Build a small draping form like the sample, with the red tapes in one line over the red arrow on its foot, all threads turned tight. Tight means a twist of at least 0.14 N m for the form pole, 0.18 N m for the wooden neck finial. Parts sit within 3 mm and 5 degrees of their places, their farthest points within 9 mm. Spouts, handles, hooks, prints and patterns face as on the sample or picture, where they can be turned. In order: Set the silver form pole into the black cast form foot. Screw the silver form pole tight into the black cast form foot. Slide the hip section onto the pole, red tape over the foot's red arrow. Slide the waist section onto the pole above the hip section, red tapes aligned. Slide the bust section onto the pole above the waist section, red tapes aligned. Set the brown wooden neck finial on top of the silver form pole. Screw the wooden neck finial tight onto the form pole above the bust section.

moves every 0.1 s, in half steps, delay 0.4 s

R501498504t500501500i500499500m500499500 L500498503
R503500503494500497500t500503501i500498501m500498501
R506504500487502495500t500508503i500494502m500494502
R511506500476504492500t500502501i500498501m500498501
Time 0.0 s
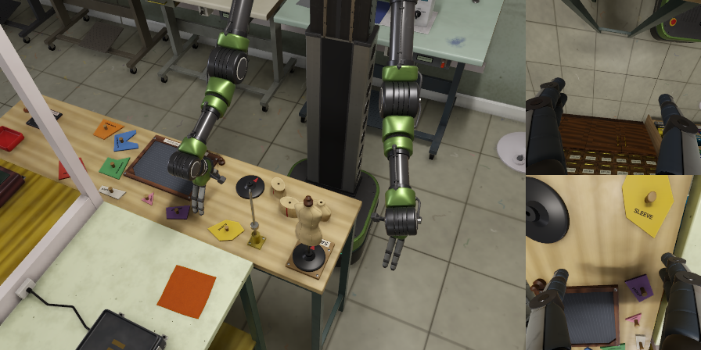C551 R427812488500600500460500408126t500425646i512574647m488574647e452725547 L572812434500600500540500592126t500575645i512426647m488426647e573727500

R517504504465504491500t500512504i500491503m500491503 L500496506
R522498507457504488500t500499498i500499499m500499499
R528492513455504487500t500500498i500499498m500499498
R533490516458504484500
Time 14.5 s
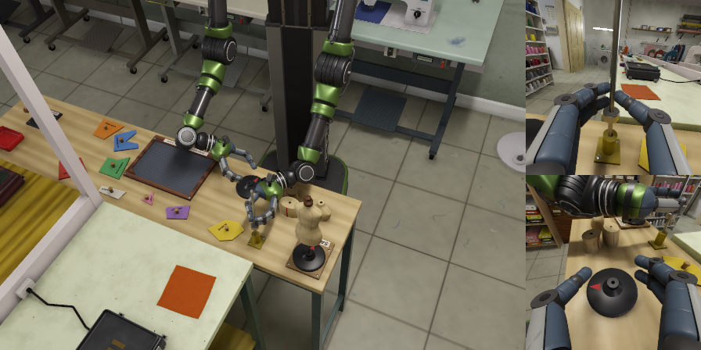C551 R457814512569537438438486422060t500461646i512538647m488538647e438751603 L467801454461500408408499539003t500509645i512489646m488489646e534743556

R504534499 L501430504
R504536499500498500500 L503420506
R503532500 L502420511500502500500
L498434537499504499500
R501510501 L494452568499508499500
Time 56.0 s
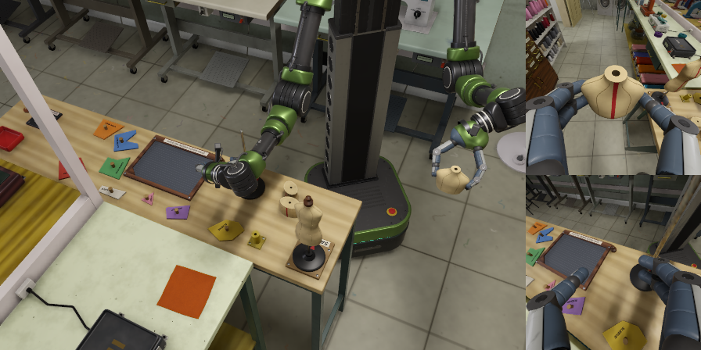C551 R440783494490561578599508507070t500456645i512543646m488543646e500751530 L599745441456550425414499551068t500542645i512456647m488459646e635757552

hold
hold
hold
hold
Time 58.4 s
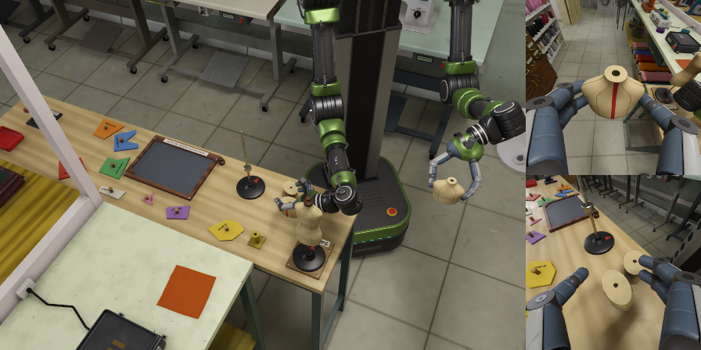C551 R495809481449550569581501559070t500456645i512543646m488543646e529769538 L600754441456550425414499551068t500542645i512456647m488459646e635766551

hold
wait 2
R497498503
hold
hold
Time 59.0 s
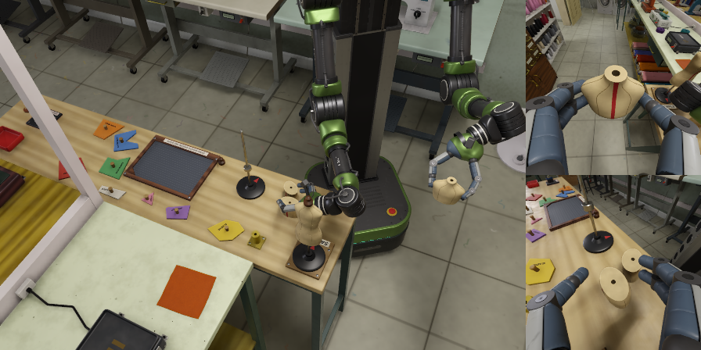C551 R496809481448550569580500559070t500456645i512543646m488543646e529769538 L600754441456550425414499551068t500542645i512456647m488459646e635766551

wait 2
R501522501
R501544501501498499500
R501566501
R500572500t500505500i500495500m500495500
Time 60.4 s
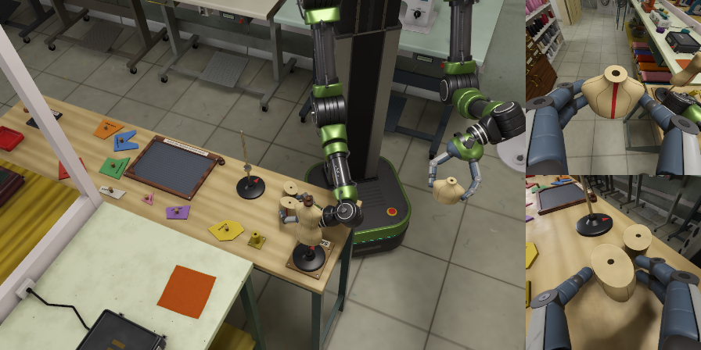C551 R495825480448550570580499560056t500463645i512536646m488537646e529766533 L600754441456550425414499551068t500542645i512456647m488459646e635766551

Ri500496500
Rt500501500i500500501m500499500
Rt500515497i500491498m500489498
Rt500528491i500481495m500479495
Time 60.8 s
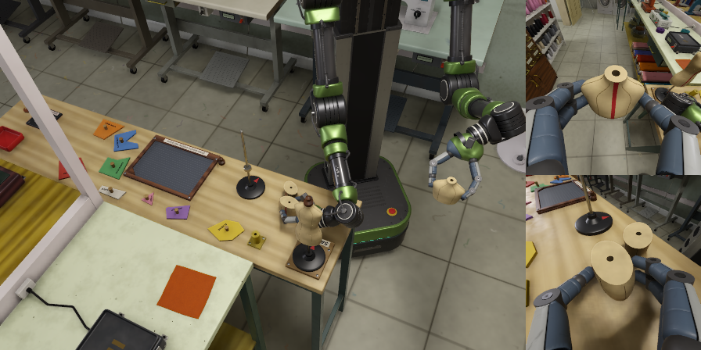C551 R495826480448550569580499560052t500465646i512532646m488535647e529766533 L600754441456550425414499551068t500542645i512456647m488459646e635766551

Rt500536486i500472491m500472492
Rt500533487
R500488503t500533487i500471491m500471492
R500470503497500500500
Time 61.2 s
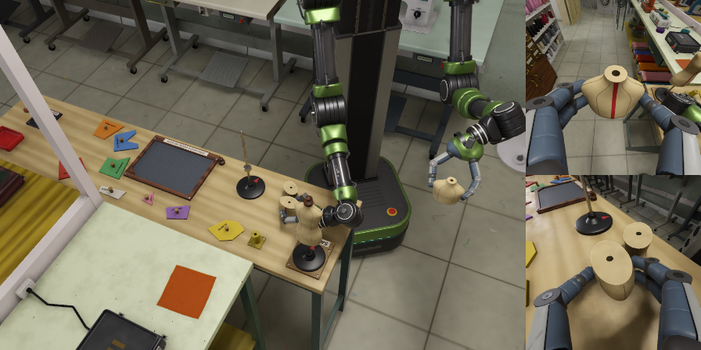C551 R495826481448550569580499560047t500468645i512531646m488533646e529766533 L599754441456550425414499551068t500542645i512456647m488459646e635766551

R503452500490502498500
R509442498479506495500
R513446496468510489500
R516460496461512487500
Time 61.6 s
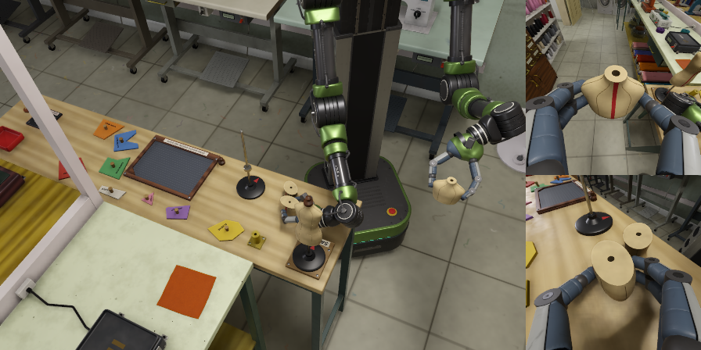C551 R495824480448550569580499560046t500469644i512530646m488533646e529767534 L599754441456550425414499551068t500542645i512456647m488459646e635766551

R517474495455514484500
R519482494455514484500
R520486492454514482500
R520488492454516482500
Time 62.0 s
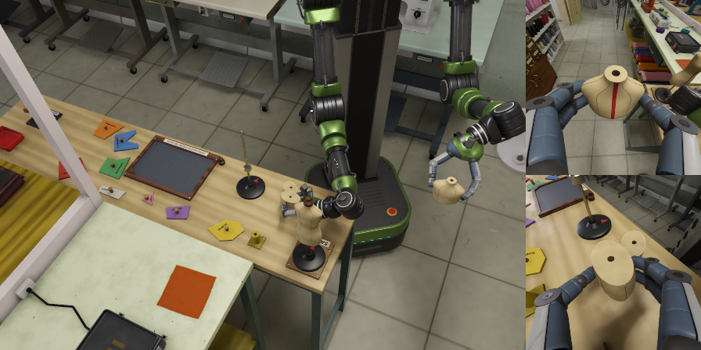C551 R497816480454563563582504556046t500469644i512530646m488533646e528770540 L599754441456550425414499551068t500542645i512456647m488459646e635766551

R521488494456516481500
R523486492456518478500
R524486494457518477500
R526484493457520477500
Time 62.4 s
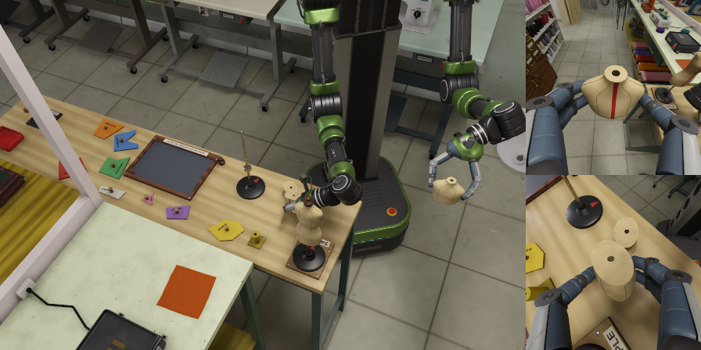C551 R500815478465581548587509548046t500469644i512530646m488533646e527773546 L599754441456550425414499551068t500542645i512456647m488459646e635766551

R526484493460520477500
R527482491459522476500
R527482491460522474500
R529482493462524473500
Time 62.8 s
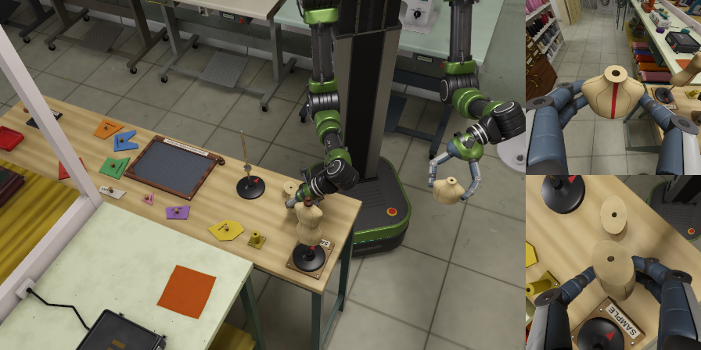C551 R505813476480594529593508536046t500469644i512530646m488533646e526775552 L599754441456550425414499551068t500542645i512456647m488459646e635766551

R529482493464524473500
R530480491466526472500
R533480491467526470500
R533478491467528467500
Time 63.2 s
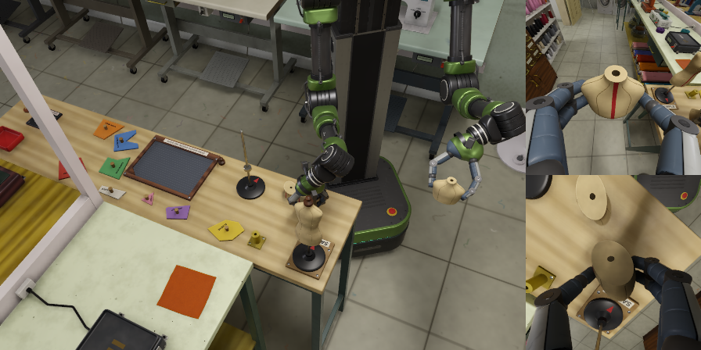C551 R509811474496600508597502523046t500469644i512530646m488533646e525777557 L599754441456550425414499551068t500542645i512456647m488459646e635766551

R533478491470528468500
R534478490472528466500
R534478490475528466500
R537478490476530465500
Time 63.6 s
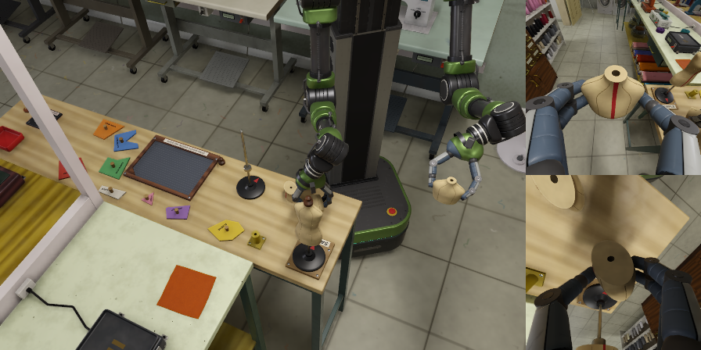C551 R515808472513599489599488510046t500469644i512530646m488533646e524778562 L599754441456550425414499551068t500542645i512456647m488459646e635766551

R536476489477530464500
R537476490479530462500
R537476490482530462500
R539474489483530461500
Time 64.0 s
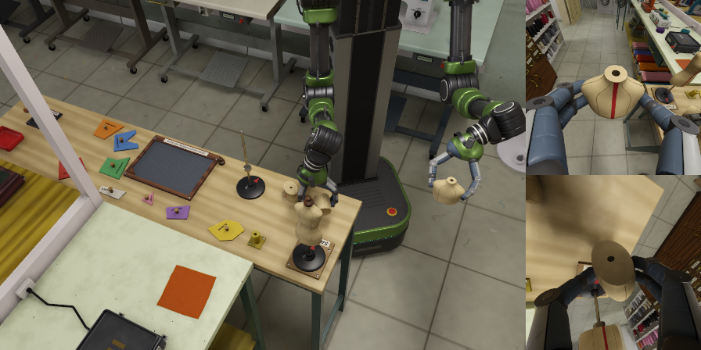C551 R521805469528592471595470497046t500469644i512530646m488533646e524778566 L599754441456550425414499551068t500542645i512456647m488459646e635766551

R539474489488532460500
R539476489489532458500
R539476489492530459500
R539474489495530459500
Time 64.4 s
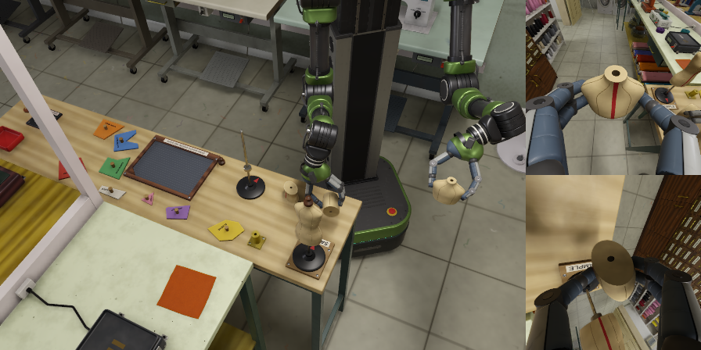C551 R527801467540581456586450486046t500469644i512530646m488533646e523779569 L599754441456550425414499551068t500542645i512456647m488459646e635766551

R540474490496530457500
R540474490499530457500
R540474490500530456500
R542474489502528458500
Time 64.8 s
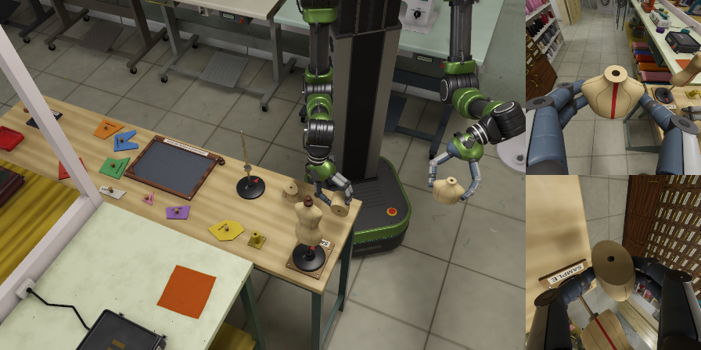C551 R534797464548568445568431475046t500469644i512530646m488533646e523779571 L599754441456550425414499551068t500542645i512456647m488459646e635766551

R542474489505528458500
R542474489507526458500
R542472489512526457500
R542472489513526455500
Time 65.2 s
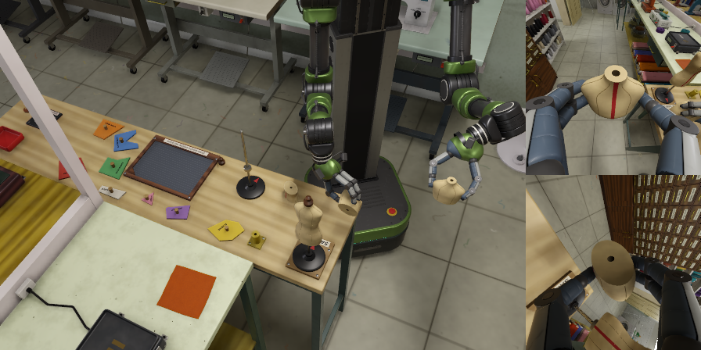C551 R540792462553556436545418465046t500469644i512530646m488533646e523779572 L599754441456550425414499551068t500542645i512456647m488459646e635766551

R542472489515526457500
R542472489516524458500
R542472489519522458500
R542472489522520458500
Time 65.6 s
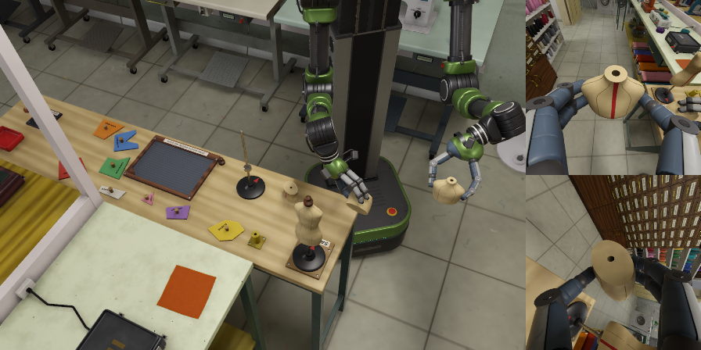C551 R547788460555547431518412455046t500469644i512530646m488533646e523779571 L600754441456550425414499551068t500542645i512456647m488459646e635766551

R542472489524520459500
R542470489524520459500
R542470489527518459500
R540472490529516460500
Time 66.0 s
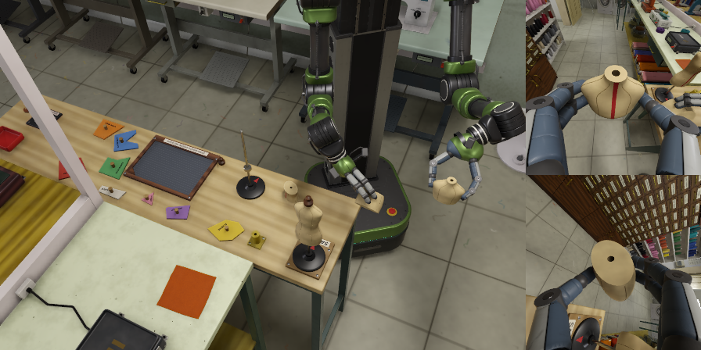C551 R554784458555541428491417446046t500469644i512530646m488533646e524779568 L600754441456550425414499551068t500542645i512456647m488459646e635766551

R540470490531514463500
R540470490534514463500
R540470490535512465500
R539470489537510466500
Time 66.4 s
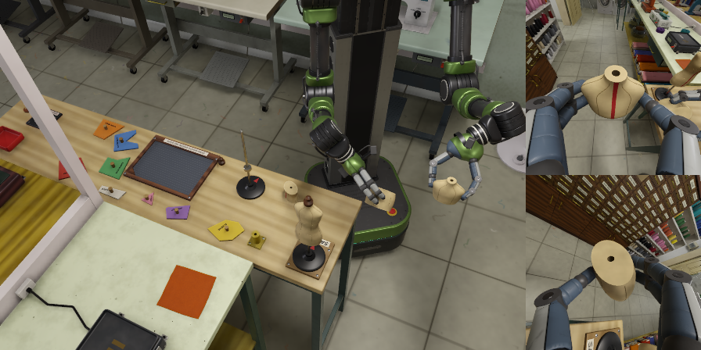C551 R561779455557540428467430436046t500469644i512530646m488533646e524778564 L600754441456550425414499551068t500542645i512456647m488459646e635766551

R539472489538508468500
R539470489540506469500
R537472490542506469500
R537470490544504471500
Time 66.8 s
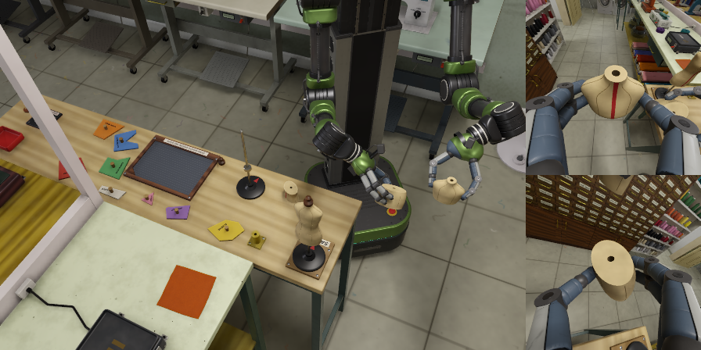C551 R567775454560542432451452427046t500469644i512530646m488533646e524777558 L600754441456550425414499551068t500542645i512456647m488459646e635766551

R534472493541502473500
R530476494535500479500
R521482497526500484500
Rt500532488i500471490m500471491
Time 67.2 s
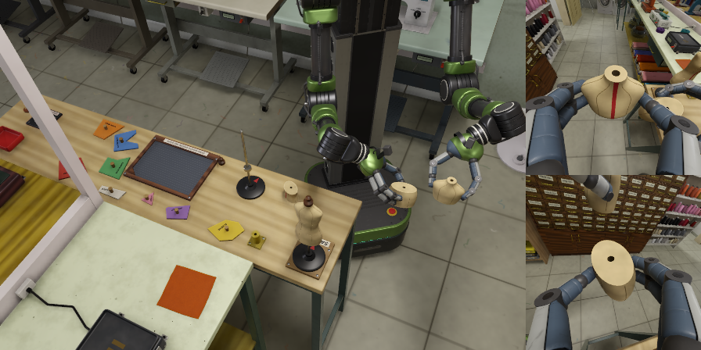C551 R573771452565547440442479421046t500469644i512530646m488533646e525775551 L600754441456550425414499551068t500542645i512456647m488459646e635766551

hold
hold
hold
hold
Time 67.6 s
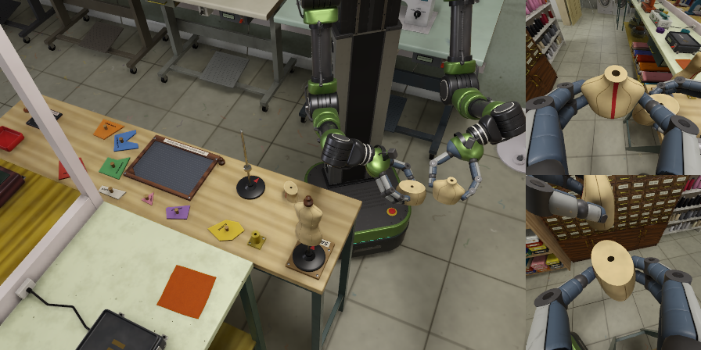C551 R577768451569550448441499420046t500469644i512530646m488533646e525773546 L600754441456550425414499551068t500542645i512456647m488459646e635766551

R501494501 L501494501
R501484501e502484496 L501484501e500484497
R500468503e502466496 L500468503e500468497
R500448503e500452494 L500448503e500452497
R500434503e500444492 L500434506e500444494
R500434503e500442492 L501434504e500442494
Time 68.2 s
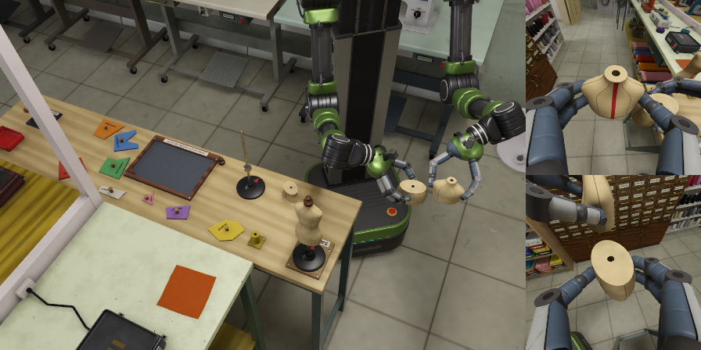C551 R578767451570550448441500420046t500469644i512530646m488533646e525772545 L600754441456550425414499551068t500542645i512456647m488459646e635766551

R500436503e500442494 L500436503e500442494
R500442503e502442496 L501442501e502442496
R500442503e500442497 L500442503e500442497
R500444503e500442497 L500444503e500442497
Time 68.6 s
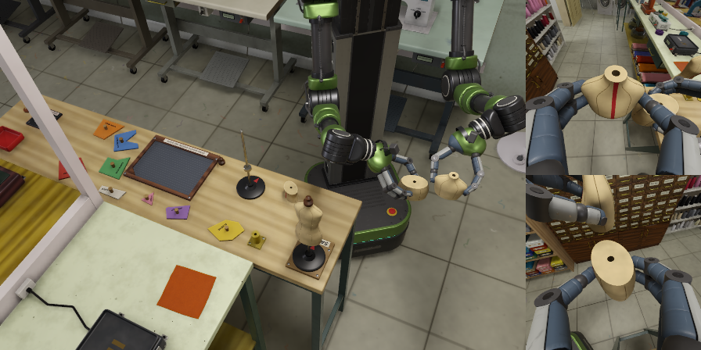C551 R578759451570550448441500420046t500469644i512530646m488533646e525764545 L600746441456550425414499551068t500542645i512456647m488459646e635758551

R501442504e500442497 L500442503e500442497
R501444504e500442497 L500444503e500442497
R501452504e500444500 L500450503e500444500
R500468503e500456500 L501466504e500456503
